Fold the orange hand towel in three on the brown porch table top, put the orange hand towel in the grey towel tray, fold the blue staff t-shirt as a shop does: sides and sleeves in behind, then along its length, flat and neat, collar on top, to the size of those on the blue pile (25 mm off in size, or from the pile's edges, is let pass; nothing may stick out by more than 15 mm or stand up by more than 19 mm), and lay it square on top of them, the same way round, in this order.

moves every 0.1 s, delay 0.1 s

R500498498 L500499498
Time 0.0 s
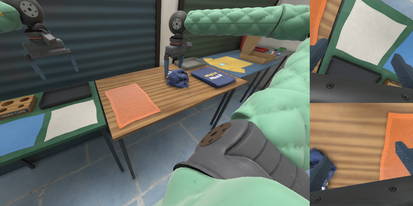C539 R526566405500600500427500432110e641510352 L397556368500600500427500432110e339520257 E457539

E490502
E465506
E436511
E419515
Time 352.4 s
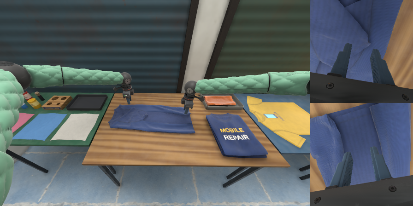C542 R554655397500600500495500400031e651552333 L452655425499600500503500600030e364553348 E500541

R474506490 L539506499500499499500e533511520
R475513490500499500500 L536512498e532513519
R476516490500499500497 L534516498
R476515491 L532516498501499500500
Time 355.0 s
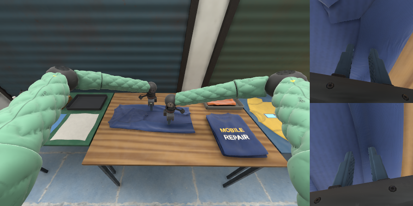C542 R526673388500600499498499400025e632563347 L492673424500600500500500600027e394564362 E500541

R499518492 L500520499
R499515494 L500516499
R499507498 L499507500
R499502499 L499502499
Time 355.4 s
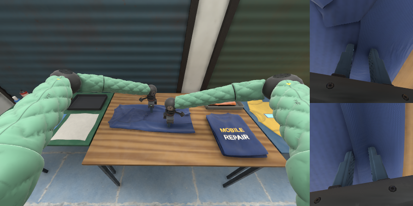C542 R526679386500600499498499400025e632567347 L492679424500600500500500600027e395569361 E500541

R499501498 L500501498
hold
hold
hold
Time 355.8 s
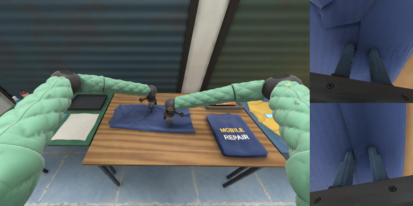C542 R526680386500600499498499400025e632567347 L492680424500600500500500600027e396569362 E500541

hold
L499499499
L500500499
hold
L499499499500500500497
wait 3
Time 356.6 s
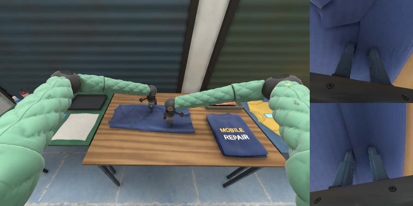C542 R526680386500600499498499400025e632567347 L492680424500600500500500600024e396569362 E500541

hold
R499500499
hold
L500500499500500500503
R500500499500500500496 L500500499500500500497
R500500498
R499500497501500500490 L499499500500500500497
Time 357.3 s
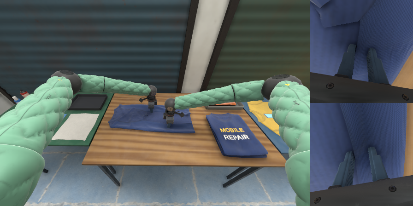C542 R526680386500600499498499400025e632567347 L492680425500600500500500600021e396569362 E500541

R499500496501500500490 L499499501
L500500501500500500496
R500500497 L500500501
R500500497500500499495e495502503 L499499501500500500496
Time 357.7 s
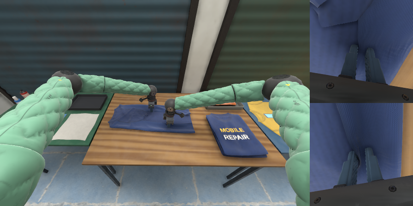C542 R526680385500600500498500400015e632568347 L492680425500600500500500600015e396570362 E500541

R499500497e493502504 L499499501
R499500497500500500497e495501503 L499500501500500499497
R500500496e496503502 L499500502
R500500497500500500503e498505501 L499499501500500500503
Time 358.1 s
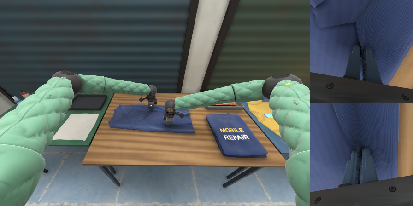C542 R526680384500600500498500400005e632567347 L492680426500600500500500600006e396570362 E500541

hold
hold
R499500498500500500497 L500499500500500500497
hold
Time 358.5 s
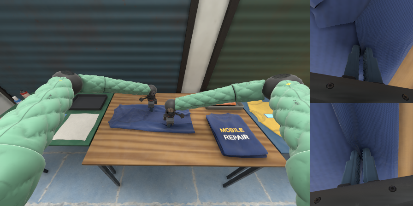C542 R526680384500600500498500400007e632567347 L492680427500600500500500600009e397570362 E500541

hold
R500500498500500500507 L499500499500500500505
hold
hold
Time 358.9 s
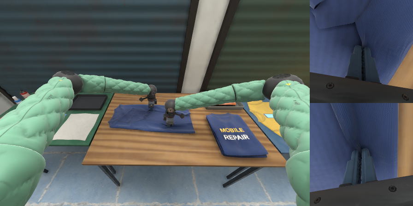C542 R526680383500600500498500400004e632567347 L492680427500600500500500600003e397570362 E500541

R499500499500500499497
L499499500500500500497
hold
R500500499500500500504 L500500500
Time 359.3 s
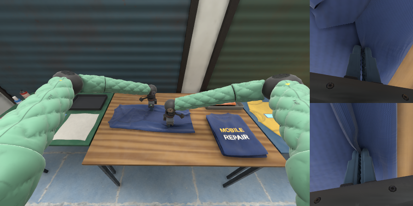C542 R526680383500600500498500400002e632567347 L492680427500600500500500600005e397570362 E500541

hold
L499499499500500500504
R500500499500500500495 L499499499500500500495
R500500498
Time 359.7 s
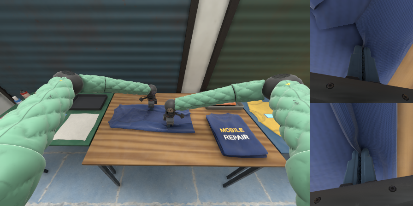C542 R526680383500600499498499400003e632567347 L492680427500600500500500600003e397570362 E500541

L500500500e507504501
hold
hold
hold
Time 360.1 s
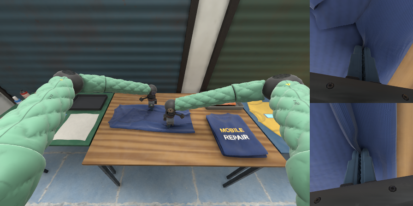C542 R526680383500600499498499400002e632567347 L492680427500600500500500600002e398570363 E500541

hold
R499497499 L499496499
R499493500 L499493498
R500491501 L499491497
R500490501 L499490496
R499492503 L499492494
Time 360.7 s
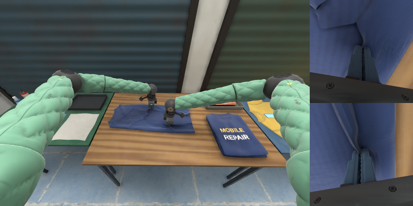C542 R526678383500600499498499400002e633565346 L492678426500600500500500600002e396568362 E500541

R499495506 L499495491
R499497508 L500496489
R499497508 L499497490
R499500506 L499500492
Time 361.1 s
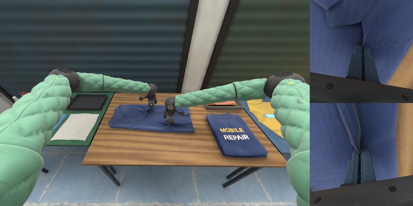C542 R526676387500600499498499400002e632565347 L492676423500600500500500600002e394567362 E500541

R499503504 L499503493
R499504504 L499505494e507506502
R500504504501500500500 L499505495
R500505501 L500504496
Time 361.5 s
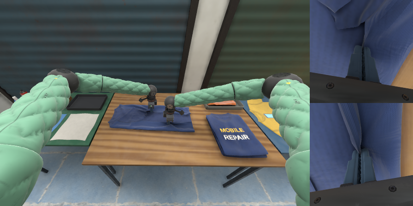C542 R526677389500600499498499400002e631566347 L492678421500600500500500600002e394567361 E500541

R500504499 L500503498
R499502499
L499500499
L499499499
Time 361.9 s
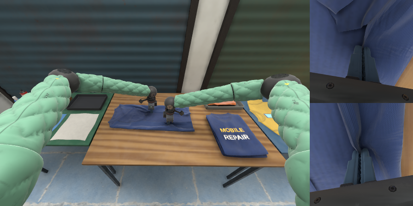C542 R526679389500600500498500400002e631567348 L492679420500600500500500600002e394567361 E500541

hold
hold
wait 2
R500499501500500500510e493501504 L499499497501500500510
R500499502500500500514 L499498495501500500514
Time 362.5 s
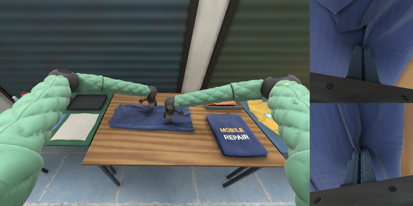C542 R526679389500600500498500400002e631567348 L492679420500600500500500600002e394568361 E500541

R499498503 L499498495
R499498503500500500508 L500499495500500500508
R499498504 L500498494
R499498504500500500508 L499498494500500500508
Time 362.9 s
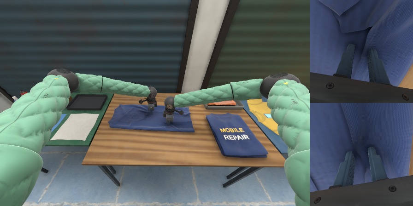C542 R526680391500600500498500400024e630566348 L492680419500600500500500600024e394567361 E500541

R500498503 L499498495
R500498503 L500498495
R499494502 L500494495
R499490502 L499490495
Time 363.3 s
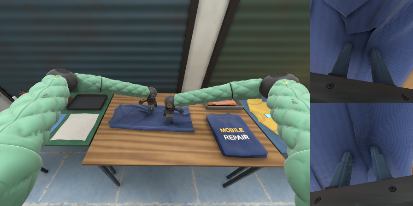C542 R526679393500600500498500400032e630566348 L492679417500600500500500600032e393567361 E500541

R499488502 L499487496
R502487502 L500487497500500499503
R512484502 L502485499
R524482502 L504482500
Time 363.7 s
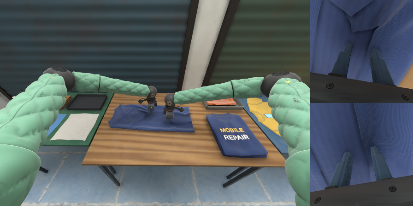C542 R527674394500600500498500400032e632563347 L492674415500600500500500600035e391564360 E500541

R530481502e519491488 L506480500e508494503
R530481503e517489489 L505481500e510495504
R529481503 L505481501e510496504
R528482502 L504482501
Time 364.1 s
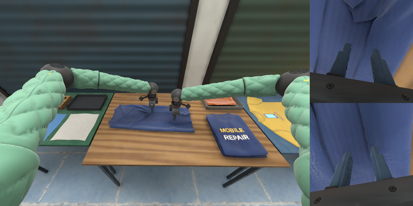C542 R539666396499600500498500400032e642558340 L494666416500600500500500600035e391559361 E500541

R529480503 L504481501500500500500
R527483502 L504483500
R516489501 L503488500
R504495500
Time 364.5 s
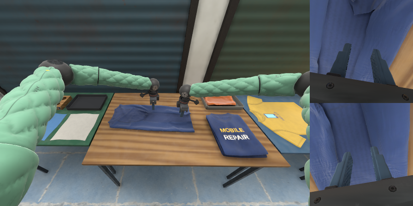C542 R552660398500600500498500400032e650555333 L497659417500600500500500600035e392557361 E500541

hold
hold
R510499505500500504507
R522498511500500509512
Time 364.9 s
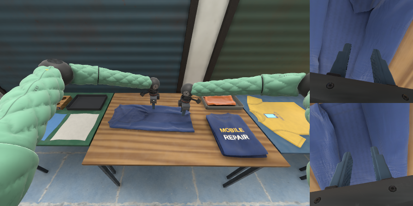C542 R552659398499600500498500400032e652555332 L497659417500600500500500600035e392557361 E500541

R528498514501501512500e519510482
R527499514501500512516 Le506505502
R525499514500500511500
R524499514500500511504
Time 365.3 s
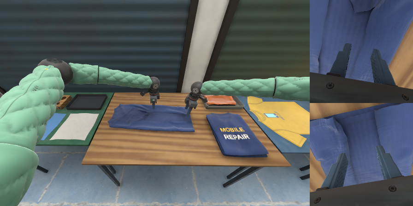C542 R563659404484599500498500400050e659557324 L497658417500600500500500600035e392556361 E500541

R520507512501500513500
R517512512501500515503
R517515511501500515500
R516515511501501515503
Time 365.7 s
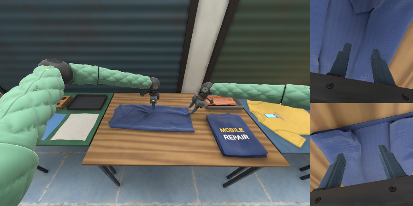C542 R572662410465594500498499400057e665564316 L496659417500600500500500600035e392556361 E500541

R515515511500501515500
R515514510500500514500
R509507506501500508500
R502501501501500503500
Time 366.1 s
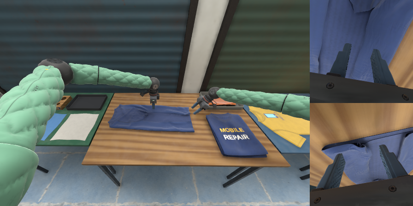C542 R579670415445583500498499400060e667575311 L496659417500600500500500600035e391556361 E500541

hold
hold
hold
hold
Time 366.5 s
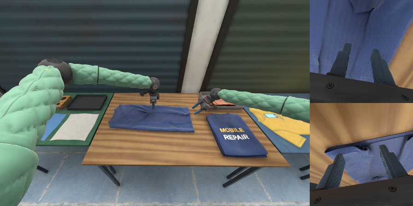C542 R580670416442582501498500400060e668577311 L496659417500600500500500600035e391556361 E500541

R495499497500500496485
R491499495500500492470e490493515
R488498495500500491500e488491518
R489498495500500491474
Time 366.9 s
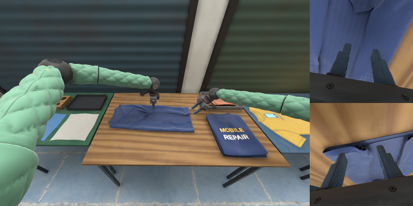C542 R578671415449586501498500400031e666573313 L496659417500600500500500600035e391556361 E500541

R490499494499500491500
R490499494500500492485
R490499495500500492500
R491499495500500492500
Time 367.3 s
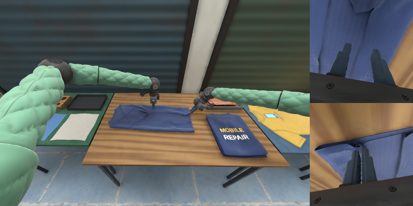C542 R574671413460592501498500400000e664569318 L496659417500600500500500600035e392556361 E500541

R493502496500500494500
R495506497
R497508499
R498508499
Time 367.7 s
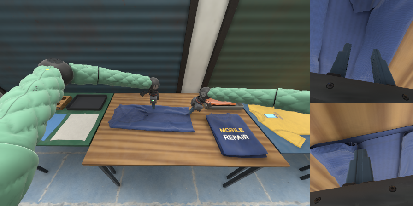C542 R571673412466594501498500400000e662569320 L496659417500600500500500600035e392556361 E500541

R497508499e491508509
R497507499e490505511
R498503502e491507509
R498500504e491507509
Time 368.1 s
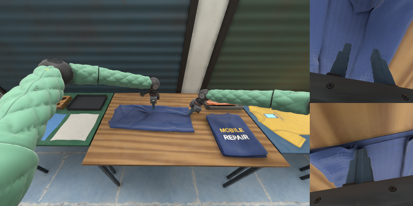C542 R570677412466594501498500400000e660570321 L496659417500600500500500600035e392556361 E500541

R499499505
R499499505
R499499505
R499498506
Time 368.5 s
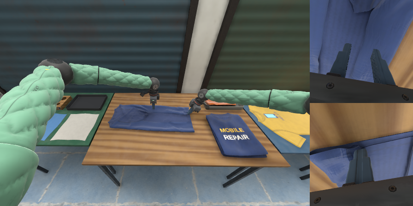C542 R570678414466594500498500400000e659571323 L496659417500600500500500600035e392556361 E500541

R500498506
R499498505
R499498505
R499498506
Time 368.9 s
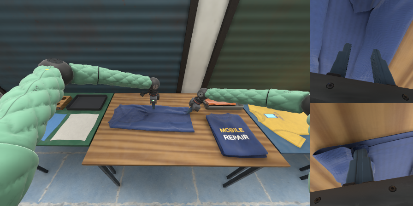C542 R570678417466594500498500400000e658571324 L496659417500600500500500600035e392556361 E500541

R499498505
R499499505
R499499505
R500498505
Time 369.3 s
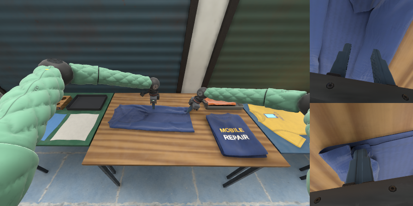C542 R570678420466594500498500400000e656572326 L496659417500600500500500600035e392556361 E500541

hold
R499498500
hold
hold
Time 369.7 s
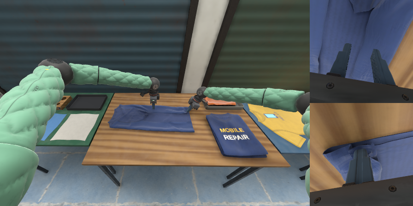C542 R570678422466594500498500400000e656572326 L496659417500600500500500600035e392556361 E500541

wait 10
R499499498
R499499497
R500500497
R500500496
R499499495e494503506
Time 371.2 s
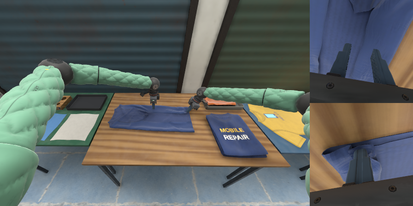C542 R571678421466594501498500400000e656573326 L496659417500600500500500600035e392556361 E500541

R499498494e495502505
R500498494e497504502
R500499494e497505502
R500499493e496503504
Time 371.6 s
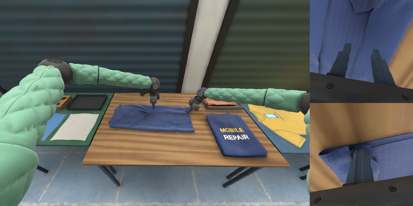C542 R571679419466594501498500400000e657572325 L496659417500600500500500600035e392556361 E500541

R500498493e496503504
R499498494e497505502
R499499493
R500499493
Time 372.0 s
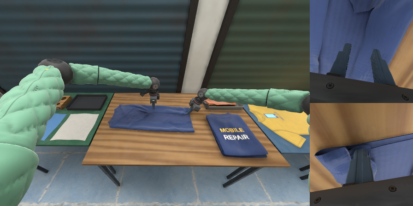C542 R571678417466594501498500400000e658571324 L496659417500600500500500600035e392556361 E500541

R501497494
R502494495
R503491496
R504490496
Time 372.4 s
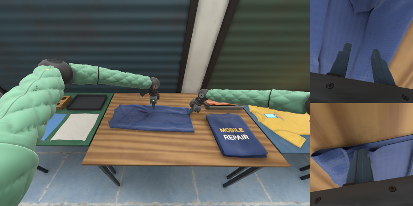C542 R572677414466594501498500400000e660570322 L496659417500600500500500600035e392556361 E500541

R505490496500500500513
R506489497
R507489499500500500527
R508489499
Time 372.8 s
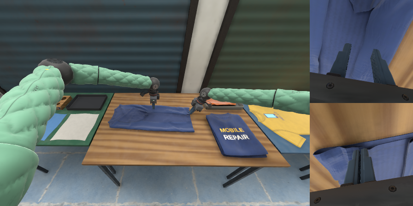C542 R575674413466594501498500400023e663569319 L496659417500600500500500600035e392556361 E500541

R508490499500500500513
R507490499
R507490499
R504493499
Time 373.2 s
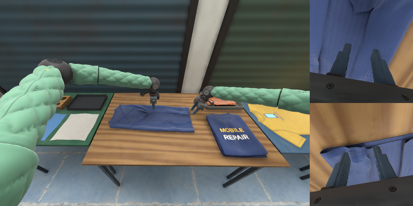C542 R578670413466594501498500400040e664568317 L496659417500600500500500600035e392556361 E500541

hold
R499498499
hold
R499498498500501499500e493500509 L501499499500501500500
R499497493499506497500 L510498500500507500500
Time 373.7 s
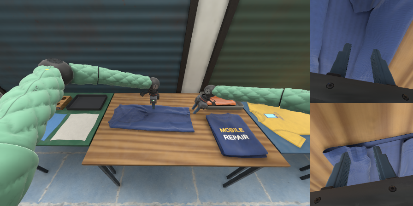C542 R579669413466594501497500400040e665566317 L496659417500600500501500600035e392556361 E500541

R498495488498512495500 L520497502500513500500
R498495486497515494500 L525497503500516500500
R498496485497515494500 L526498502500517500500e531508509
R497495486497515494500 L525498503500516500500e530508508
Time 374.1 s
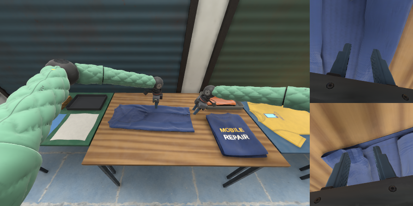C542 R579668409472596503482497402040e666563316 L504659418500600500517500599035e398557364 E500541

R497495486497515493500 L524498503501516500503e529508507
R497496485497514493500 L523498503501516500500e530510507
R497493486498515494500 L525496503500516500500e531507506
R497496485497515494500 L524499502500516500500
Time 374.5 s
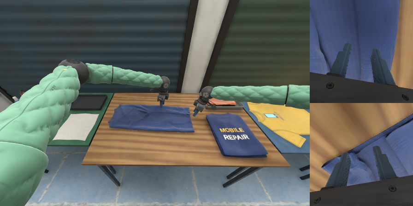C542 R578667404482598504460496409040e666560316 L515659420500600500541500591036e409558366 E500541

R497495486497515494500 L526498503500516499500
R497496485497515493500 L525498503500516499500
R498495485497515493500 L524497503501516500500
R497495485497515494500 L525497502501516500500e532507503
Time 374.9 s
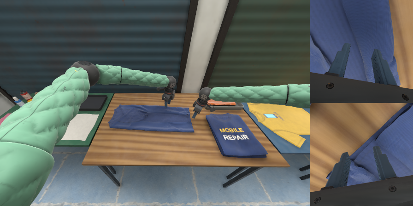C542 R577666398492600503439497420040e665558317 L526659421500600499562501578038e419561368 E500541

R498496486497515494500e493499510 L525498502500516500503
R496499487498515496500e493499509 L525502503500516500500
R495503489499516499500e496502506 L526507502500516500500
R494505489500517500500 L527510502500516500500
